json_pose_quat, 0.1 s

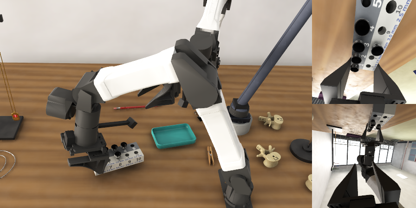R 315 127 187, 87 42 -27, -48 83 -28, 44. L 438 226 40, 15 7 -99, -40 92 0, 60. Camera 320 825 685, -4 -81 -59, -100 1 5
{"right": {"position": [0.315, 0.127, 0.187], "rotation": [0.604, -0.290, 0.741, 0.044], "gripper": 0.044}, "left": {"position": [0.438, 0.226, 0.040], "rotation": [0.081, -0.205, 0.975, 0.017], "gripper": 0.060}}

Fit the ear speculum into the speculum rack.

{"right": {"position": [0.320, 0.112, 0.186], "rotation": [0.580, -0.314, 0.750, 0.045]}, "left": {"position": [0.411, 0.220, 0.038], "rotation": [0.081, -0.139, 0.987, 0.017], "gripper": 0.049}}
